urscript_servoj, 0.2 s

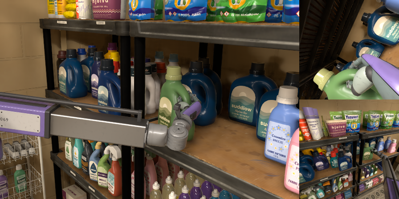R joints 90 84 291 111 -78 -3, 257 -793 178, 86 39 33, 38 -92 10, 8, tips 7 38 119, 21 69 123, 4 55 120, -11 62 118, -28 67 108. Torso joints 653. Camera -877 -749 467, 96 7 -26, 8 -100 1
servoj([1.5731, 1.4698, 0.291, 1.9303, -1.3665, -0.0611])
rq_move(232)
set_thumb([0.007, 0.038, 0.119])
set_index([0.021, 0.069, 0.123])
set_middle([0.004, 0.055, 0.120])
set_ring([-0.011, 0.062, 0.118])
set_little([-0.028, 0.067, 0.108])
set_torso([0.653])

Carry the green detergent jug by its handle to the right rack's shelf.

servoj([1.5803, 1.4618, 0.294, 1.9249, -1.3778, -0.0738])
rq_move(255)
set_thumb([0.019, 0.068, 0.102])
set_index([0.020, 0.048, 0.117])
set_middle([0.004, 0.052, 0.118])
set_ring([-0.012, 0.059, 0.118])
set_little([-0.028, 0.065, 0.108])
